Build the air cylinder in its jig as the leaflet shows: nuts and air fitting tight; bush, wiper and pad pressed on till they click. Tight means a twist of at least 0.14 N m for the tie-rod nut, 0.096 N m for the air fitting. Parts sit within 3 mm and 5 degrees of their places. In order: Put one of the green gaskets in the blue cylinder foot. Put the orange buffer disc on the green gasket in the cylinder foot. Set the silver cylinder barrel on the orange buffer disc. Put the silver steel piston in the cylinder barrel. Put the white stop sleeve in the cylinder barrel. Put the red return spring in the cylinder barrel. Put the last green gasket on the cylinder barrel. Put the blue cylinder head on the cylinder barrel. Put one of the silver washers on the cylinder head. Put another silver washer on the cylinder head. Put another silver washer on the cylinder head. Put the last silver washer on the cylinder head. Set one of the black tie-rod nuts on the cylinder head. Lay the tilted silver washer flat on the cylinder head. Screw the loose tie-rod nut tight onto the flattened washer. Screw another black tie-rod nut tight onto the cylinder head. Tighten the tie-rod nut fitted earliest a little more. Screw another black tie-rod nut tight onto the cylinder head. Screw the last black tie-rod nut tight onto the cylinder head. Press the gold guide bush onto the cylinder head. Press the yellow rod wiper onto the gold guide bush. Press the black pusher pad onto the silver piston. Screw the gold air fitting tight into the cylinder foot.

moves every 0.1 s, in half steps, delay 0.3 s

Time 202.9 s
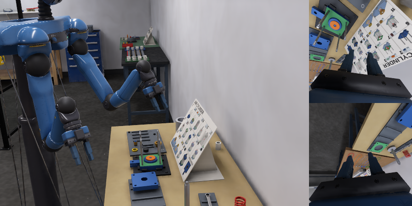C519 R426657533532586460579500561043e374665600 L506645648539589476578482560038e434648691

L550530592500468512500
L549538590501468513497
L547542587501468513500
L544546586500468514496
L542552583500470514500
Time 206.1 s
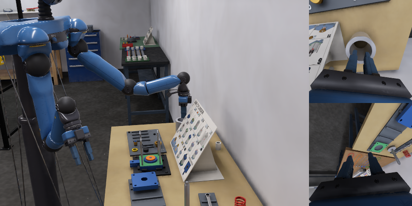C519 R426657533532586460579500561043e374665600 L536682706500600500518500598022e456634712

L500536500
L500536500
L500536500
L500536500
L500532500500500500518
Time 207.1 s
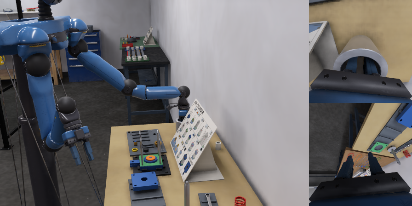C519 R426657533532586460579500561043e374665600 L536701706500600500518500598022e456634712

hold
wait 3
R498490501e500492500 L498492501e498492501
R498476501e500476500 L498476501e498478501
R500462500e500464500 L500456500e500464500
R497450499e504458495 L502438499e500458500
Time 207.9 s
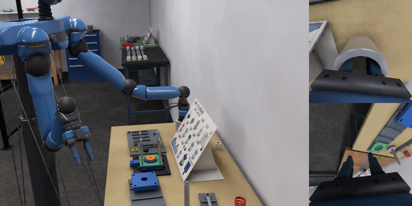C519 R426656533532586460579500561043e374664600 L536701706500600500518500598036e456634712

R494448499e506458494 L499438498e500458500
R494456499e502460499 L499446498e500458500
R497460499e500460500 L499452498e500460500
R498462501e499460503 L500454500e500460500
R498462501e498460501 L500454500e500460500
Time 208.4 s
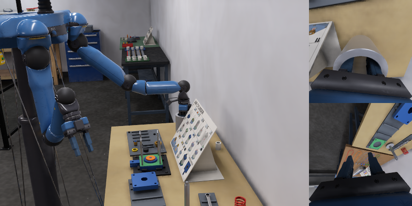C519 R426645533532586459579500561043e375653599 L535690706500600500518500598036e456623712

R497462499e498460501 L500454500e500460500
R497464499e498462504 L497456499e500460500
R497474499e492464510 L497466499e500460500
R496488500e494480509 Le500476500
L497490499
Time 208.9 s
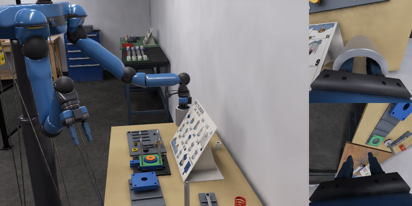C519 R426635533532586460579500561043e375644599 L536680706500600500518500598036e456615712

hold
R499498498
hold
hold
L478480495
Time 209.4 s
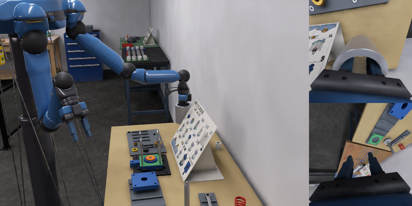C519 R426632533532586460579500561043e374640600 L536677706500600500518500598036e456609712

L456468491499498498500
L430462481499494498500
L413460473500494496500
L405462464498494494500
L407462456497494492500
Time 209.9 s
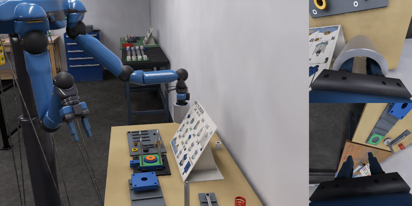C519 R426632533532586460579500561043e374640600 L530674705500600500517500599036e447618712

L413462447498494489500
L419464441495494489500
L424464435493494490500
L429464427493494490500
L438464419491492489500
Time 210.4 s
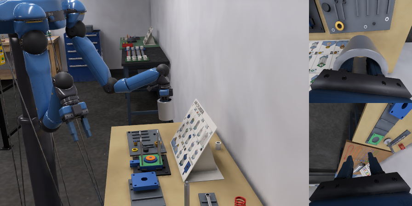C519 R426632533532586460579500561043e374640600 L508665694508600499512500599036e429631710

L443464413489492490500
L451466406488494493500
L460468402489494498500
L470470398490494499500
L479472394491494501500
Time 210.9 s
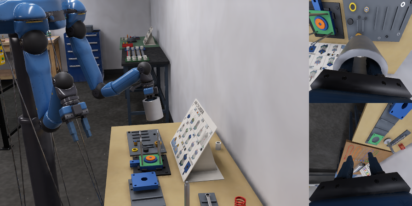C519 R426632533532586460579500561043e374640600 L489656671519598491505508600036e413636705

L488476393494494506500
L494480395498496508500
L504486395502496511500
L510492398506494513500
L513500413510494515500
